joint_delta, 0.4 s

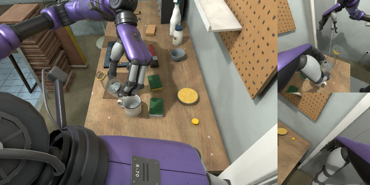R joints 106 25 -74 103 68 -99 73, 761 -76 301, 0 0 -100, 100 0 0, 168, tips 26 -18 216, 37 182 218, 7 183 219, -22 184 213, -49 181 180. L joints 73 64 -53 105 120 -74 4, 622 307 198, -42 -39 -82, -68 73 0, 53, tips 27 -41 218, 41 -120 219, 10 -119 219, -17 -75 98, -39 -73 89. Torso joints 399. Camera 747 -153 724, -6 63 -78, 100 1 -7

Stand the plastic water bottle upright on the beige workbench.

R501499501498502499499500 L468422478441595476475485t503467492i498516496m500516495r499500500l501500500 T499
